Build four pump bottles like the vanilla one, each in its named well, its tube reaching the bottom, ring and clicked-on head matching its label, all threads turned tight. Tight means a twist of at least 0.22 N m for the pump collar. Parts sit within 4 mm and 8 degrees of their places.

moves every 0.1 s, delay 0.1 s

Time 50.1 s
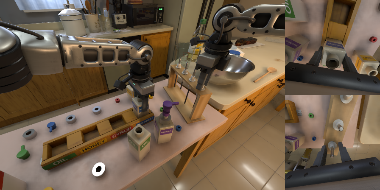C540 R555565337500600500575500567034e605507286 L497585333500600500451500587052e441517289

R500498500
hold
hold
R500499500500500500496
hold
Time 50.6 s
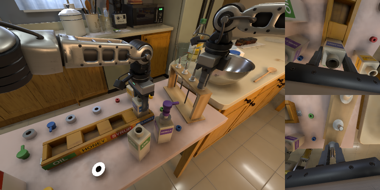C540 R555565337500600501575499567015e605506286 L497585333500600500451500587052e441517289

hold
hold
L500501500500500500518
hold
hold
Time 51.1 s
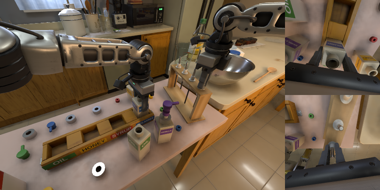C540 R555564337500600501575499567015e605506285 L497585333500600500451500587057e441517289

L500500500
R500495500 L500495500
R500485500 L500486500
R500471500 L500475500
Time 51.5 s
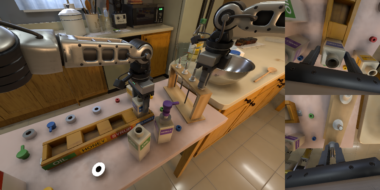C540 R555563337500600500575499567015e605506285 L497584333500600500451500587070e441517289

R500458500 L500466500
R500450500 L496466500500499500500
R499449500e491480498 L487474499500497500500
R495457499499502500500e488480499 L474485498500493500500
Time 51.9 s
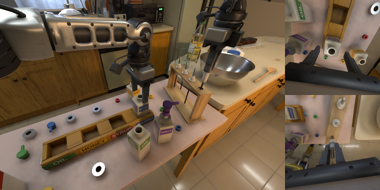C540 R555544337500600501575499567015e604501284 L496571333500600500450500587070e440511288

R486468499499505500500 L461492498500488500500e467488492
R474480498500509500500 L452499498500485500484e461490489
R462488497500514500500 L449502498500485500500
R455494496500518500500 L448506496500485500500
